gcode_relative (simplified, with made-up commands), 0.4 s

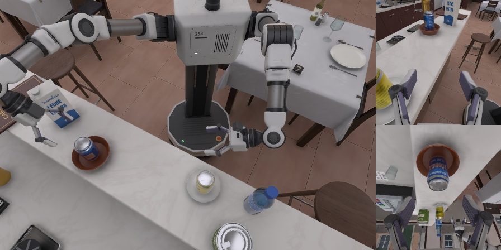R 600 -561 179, 18 47 -86, -94 34 -1, 87. L 635 -84 110, -17 -92 -35, -98 19 0, 79. Camera 964 -186 818, -49 5 -87, 8 100 1

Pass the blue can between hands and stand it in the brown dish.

M2
